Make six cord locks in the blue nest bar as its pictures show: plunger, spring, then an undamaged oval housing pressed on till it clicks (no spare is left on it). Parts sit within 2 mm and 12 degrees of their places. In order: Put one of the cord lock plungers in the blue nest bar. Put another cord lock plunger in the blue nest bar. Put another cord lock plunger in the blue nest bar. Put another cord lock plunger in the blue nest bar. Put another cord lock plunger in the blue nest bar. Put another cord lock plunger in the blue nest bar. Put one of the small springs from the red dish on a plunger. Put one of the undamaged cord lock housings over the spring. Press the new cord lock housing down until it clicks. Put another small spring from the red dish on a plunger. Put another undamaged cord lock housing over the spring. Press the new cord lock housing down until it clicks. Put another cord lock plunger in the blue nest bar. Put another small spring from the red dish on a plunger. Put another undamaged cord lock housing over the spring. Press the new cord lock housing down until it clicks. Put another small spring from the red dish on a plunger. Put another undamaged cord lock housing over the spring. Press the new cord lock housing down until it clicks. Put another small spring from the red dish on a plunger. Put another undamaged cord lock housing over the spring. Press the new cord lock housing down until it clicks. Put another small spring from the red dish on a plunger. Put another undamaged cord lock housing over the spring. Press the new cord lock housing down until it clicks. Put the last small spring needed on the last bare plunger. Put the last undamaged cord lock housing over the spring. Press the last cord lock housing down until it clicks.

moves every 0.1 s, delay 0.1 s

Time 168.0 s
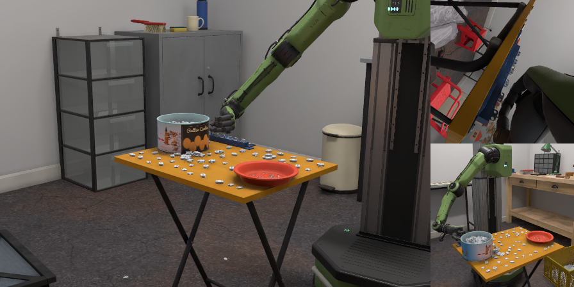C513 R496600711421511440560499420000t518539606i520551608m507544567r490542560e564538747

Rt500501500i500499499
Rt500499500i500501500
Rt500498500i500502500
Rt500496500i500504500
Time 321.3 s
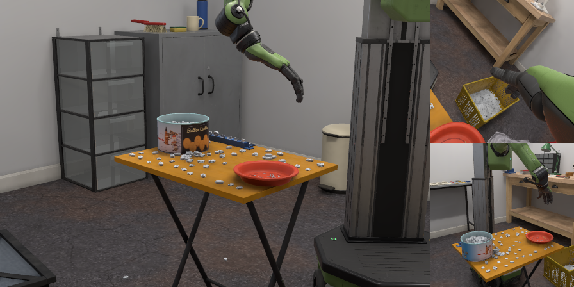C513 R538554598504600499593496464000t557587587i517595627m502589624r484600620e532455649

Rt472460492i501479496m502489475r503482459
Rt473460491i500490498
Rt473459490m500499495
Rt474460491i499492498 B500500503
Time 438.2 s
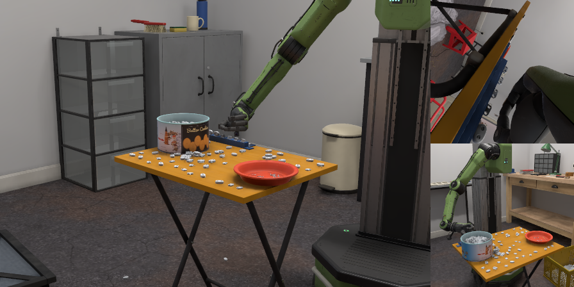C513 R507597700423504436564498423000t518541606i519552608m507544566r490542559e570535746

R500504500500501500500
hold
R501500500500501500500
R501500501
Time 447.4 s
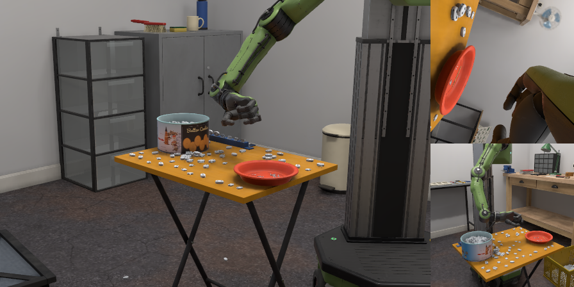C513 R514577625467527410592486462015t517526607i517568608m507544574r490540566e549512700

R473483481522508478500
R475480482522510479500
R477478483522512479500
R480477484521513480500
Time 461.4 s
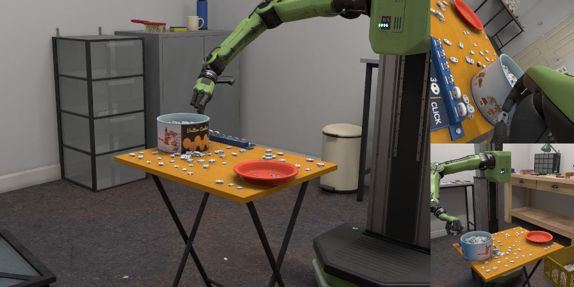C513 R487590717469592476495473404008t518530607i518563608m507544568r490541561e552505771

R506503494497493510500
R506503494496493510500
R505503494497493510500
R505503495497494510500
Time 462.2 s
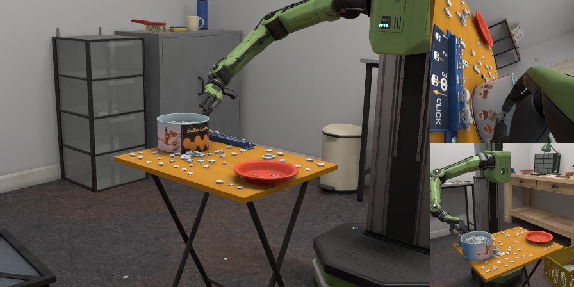C513 R491591711449576460523468408008t518530607i518563608m507544568r490541561e558516774

R505501494497494512500
R505501494497494512500
R505501494497495511500
R505501494497495511500
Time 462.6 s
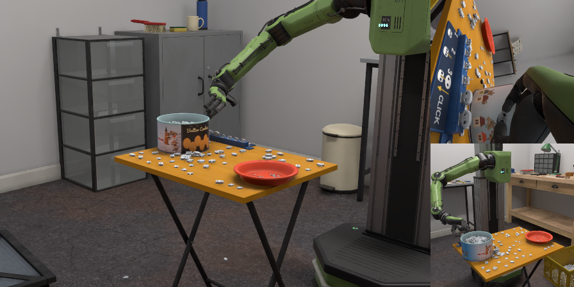C513 R492592708440565453536469412008t518530607i518563608m507544568r490541561e561521775

R506501494497495512500
R506501494497495512500
R506501495498496512500
R507501495498496512500
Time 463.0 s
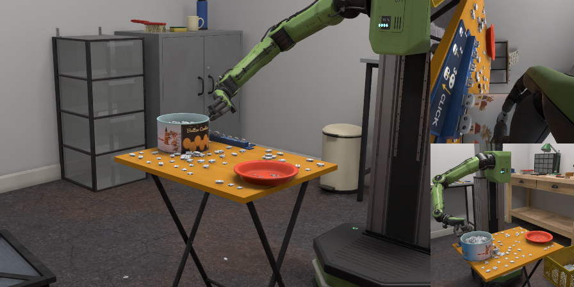C513 R494592706434552446547473416008t518530607i518563608m507544568r490541561e564526774

R508502495497496512500
R508502495497497511500
R508503496497497511500
R509503496497498512500
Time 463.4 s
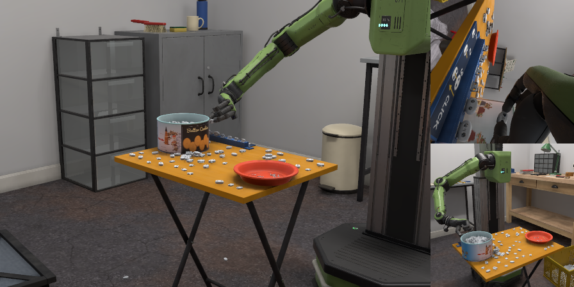C513 R497592703429538441555479419008t518530607i518563608m507544568r490541561e568531774

R510504496497498512500
R510505497498499511500
R511506497498499511500
R511507497497500511500
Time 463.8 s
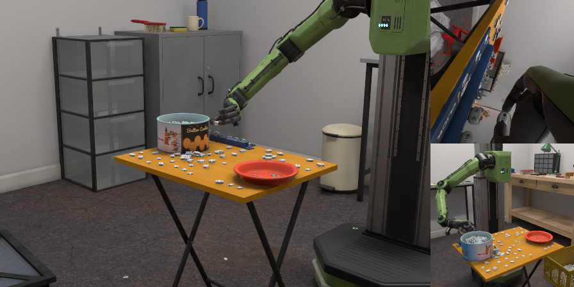C513 R501593702425523438560486421008t518530607i518563608m507544568r490541561e572536773

R510506498497501509500
R509505498498501508500
R507504498499501506500
R506503499499500504500
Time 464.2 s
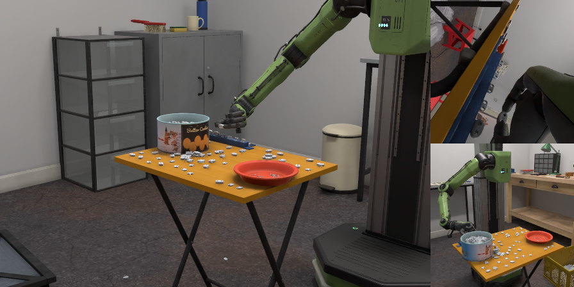C513 R505595701422510439561492421008t518530607i518563608m507544568r490541561e577541772

hold
R501501500
hold
R500500499500500500500
R500501499
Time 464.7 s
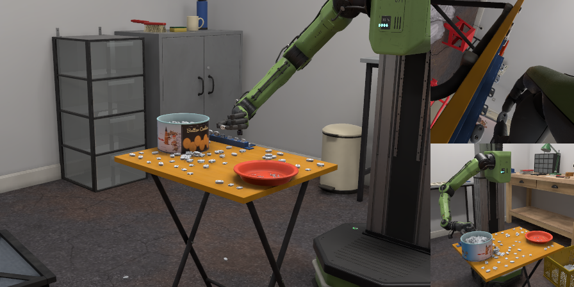C513 R506596701421508439561493421008t518530607i518563608m507544568r490541561e578543772

R500503499499502501500
R500505499499503502500
R501504500
hold
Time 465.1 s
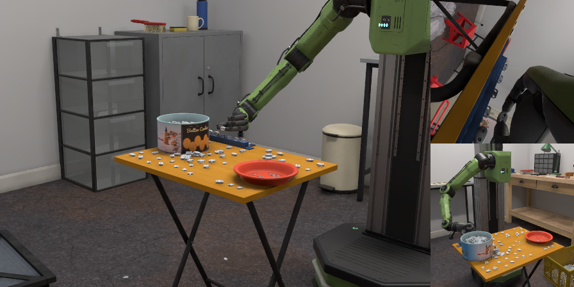C513 R506597700420506441559493419008t518530607i518563608m507544568r490541561e579545771

hold
hold
R500502499
R500506499e500507500
R499510500e500511500
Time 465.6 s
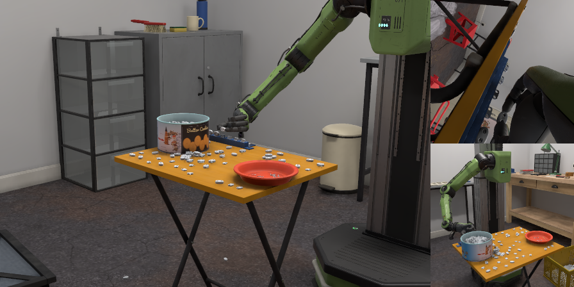C513 R507598700420506441559493419008t518530607i518563608m507544568r490541561e579545770

R499508500e500509499
hold
hold
R501500500
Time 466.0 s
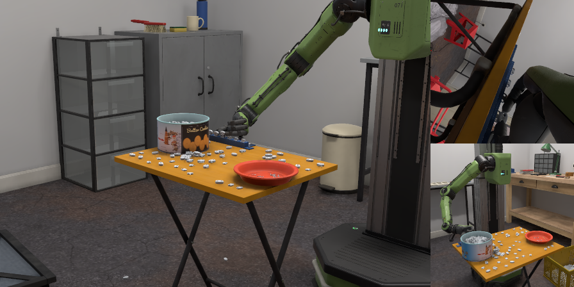C513 R506601700420506441559493419008t518530607i518563608m507544568r490541561e579549770

hold
hold
hold
hold
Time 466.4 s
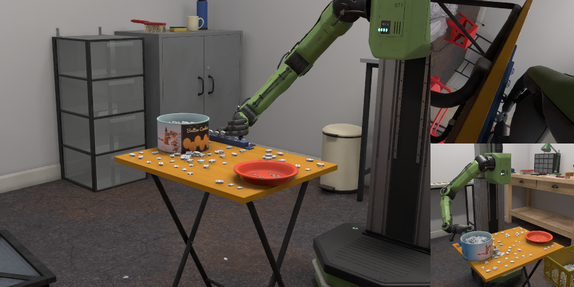C513 R506601700420506441559493419008t518530607i518563608m507544568r490541561e579549770

Ri500499500
Rt500499500i500501500
Rt500498500i500502500
Rt500497500i500502500
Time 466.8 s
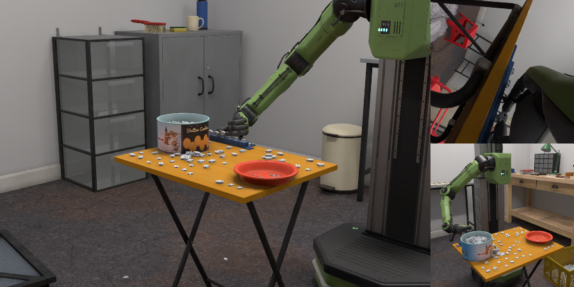C513 R506601700420506441559493419008t518530607i518563608m507544568r490541561e579549770

Rt500499500
hold
R500498500500499500500i500501500
R500495501500498500500
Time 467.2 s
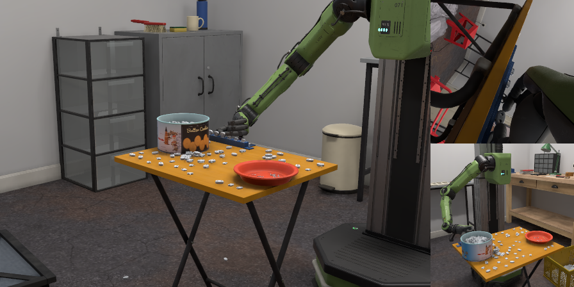C513 R507601700420506441559493419011t518528607i518565608m507544568r490541561e579549770

R502491500502496502500m500500501r500500501
R503489499504495504500m500500503r500499503
R502492499504496504500m500500504r500499504
R501496499m500500504
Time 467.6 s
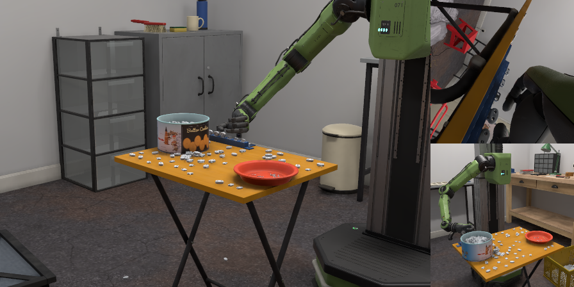C513 R507598700423506437563497422012t518528607i518565608m507544569r490541562e577545772

Rr500500502
Rm500500502
hold
Rr500500501
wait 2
R500500495500501500500
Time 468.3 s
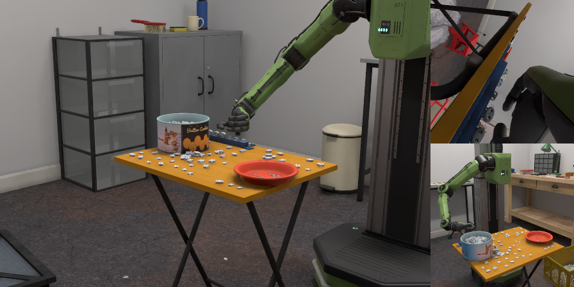C513 R507597700424506436564499423012t518528607i518566608m507544574r490540566e577544773

R500500488500503500500
R500500488
R501501493501502500500
hold
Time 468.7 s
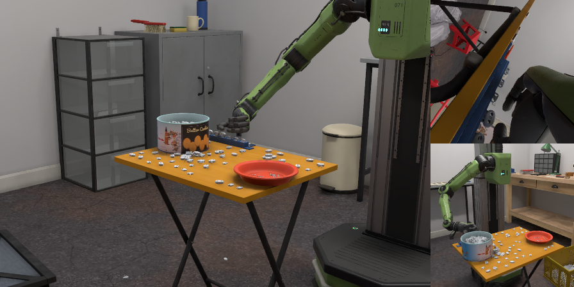C513 R507597696422505438562499422012t518528607i518566608m507544574r490540566e577545772

R501501500
R501500500
hold
hold
R500500500499500500500
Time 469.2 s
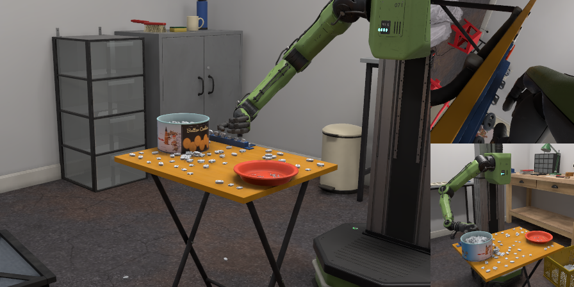C513 R508597696421506438562500421012t518528607i518566608m507544574r490540566e578545773

R500501500499501500500
R500503499500502500500
R500505499500502500500
R500505500500502500500
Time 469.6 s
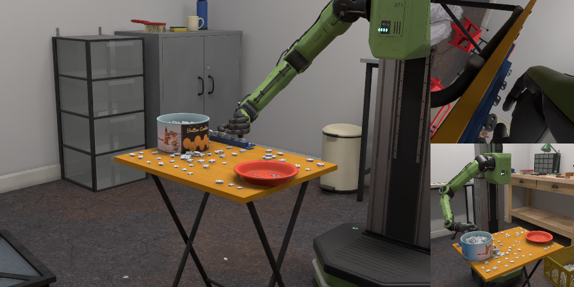C513 R508598696420506440560500420012t518528607i518566608m507544574r490540566e578546772

R500505500500502500500
R499505500500502500500
R499505501500502500500
Rt503500500
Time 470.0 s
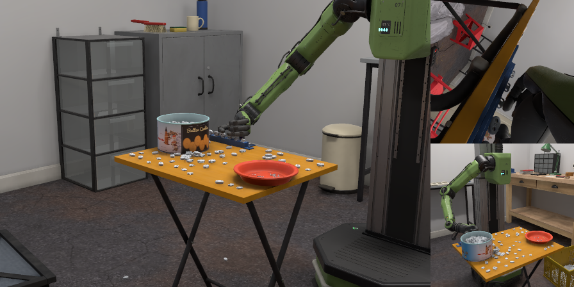C513 R507600696419505442558500419011t515529606i518566608m507544574r490540566e580548771

Rt504500500
hold
Rt505500500
Rt506500500
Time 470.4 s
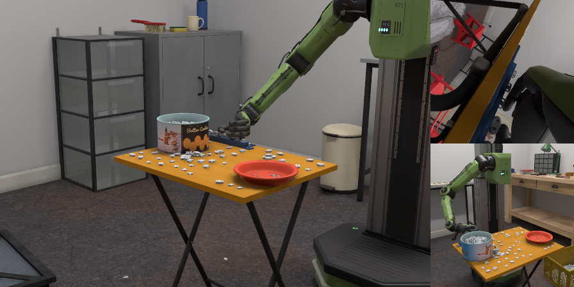C513 R507600696418505442558500418011t515529606i518566608m507544574r490540566e580548771

hold
Rt506500500
hold
Rt507500499
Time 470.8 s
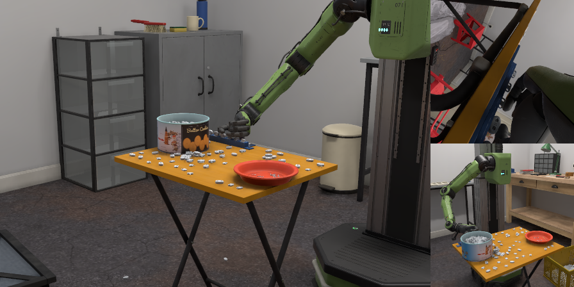C513 R507600696419505442558500418011t516528606i518566608m507544574r490540566e580548771

hold
Rt507500500
hold
hold
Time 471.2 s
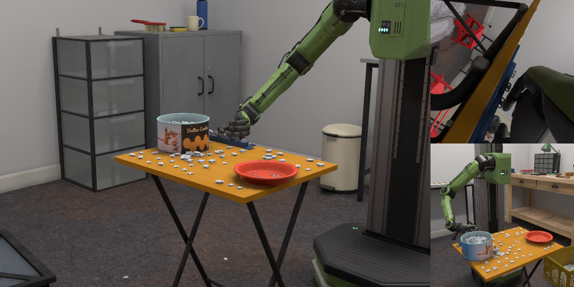C513 R507600696419505442558500418011t517528606i518566608m507544574r490540566e580548771

Rt507500500
hold
R500499501e502497499
R500491501e502489499
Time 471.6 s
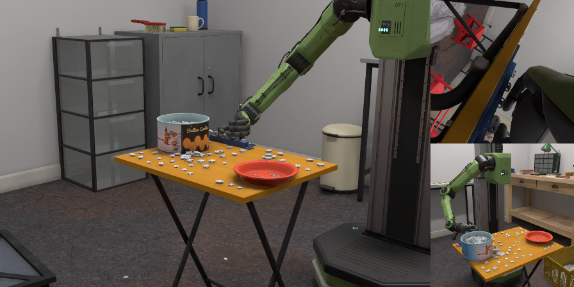C513 R507599696419505442558500418012t517528606i518566608m507544574r490540566e580548771

R501482502e501482500
R501475501t503501500e499476501
R501471500t497500500e498474501
R501472500t495500500e498475501
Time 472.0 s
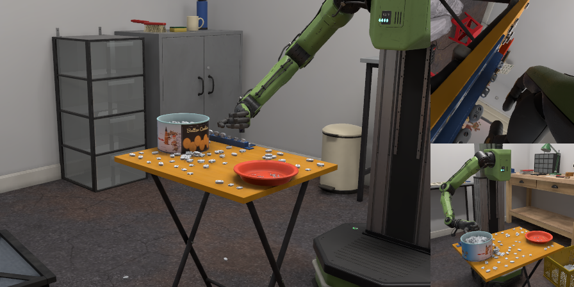C513 R507591696419505442558500419011t523529606i518566608m507544574r490540566e580541771

R501476501t495500500e500477500
R501477501t497500500e500478500
R501480500e502480499
R501487500e503486499
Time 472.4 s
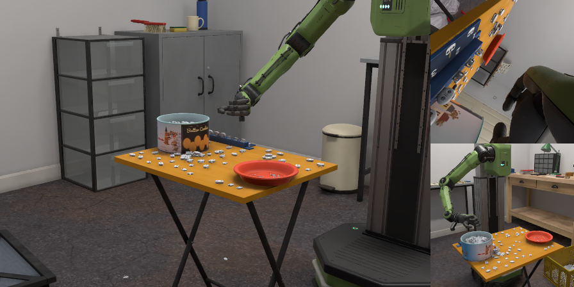C513 R507581696419505442558499419011t518529606i518566608m507544574r490540566e580531771

hold
hold
hold
hold
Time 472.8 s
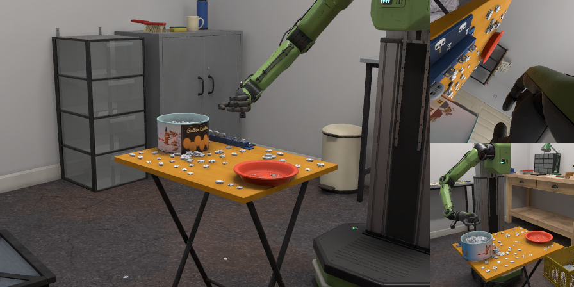C513 R507579696418505443557499418011t518529606i518566608m507544574r490540566e580527771

hold
B500500502
B500500509
B500500522
R500499499 B500500535
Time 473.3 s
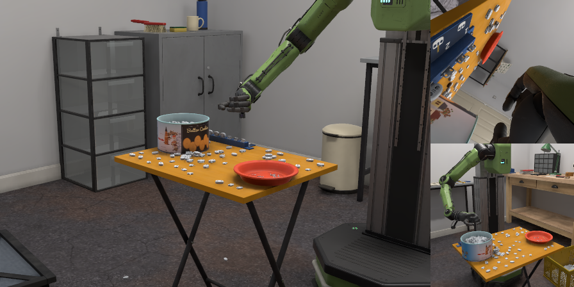C513 R507579694419505441559499419011t518529606i518566608m507544574r490540566e580527770

B500500546
B500500556
R500500499 B500500564
B500500571
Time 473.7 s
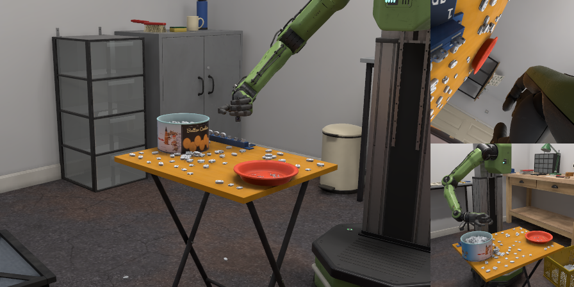C513 R509579672429505430570499429011t518529606i518566608m507544574r490540566e571527760

B500500575
B500500578
R501499500 B500500579
B500500578
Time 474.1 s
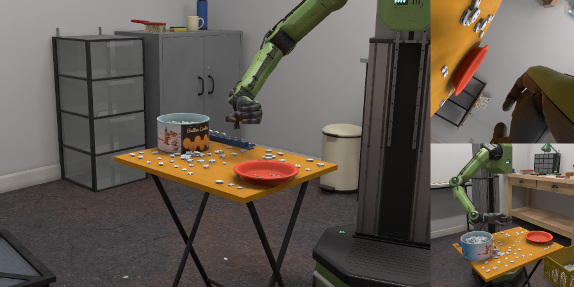C513 R518579641446505416584499446011t518529606i518566608m507544574r490540566e558527741

B500500575
R500500500 B500500569
B500500562
B500500553
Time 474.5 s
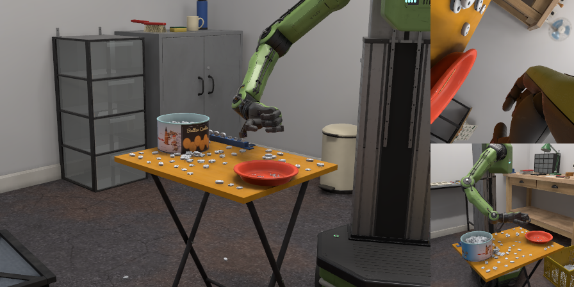C513 R533579613465505406594499465011t518529606i518566608m507544574r490540566e550527719

B500500543
B500500531
R499500501 B500500519
hold
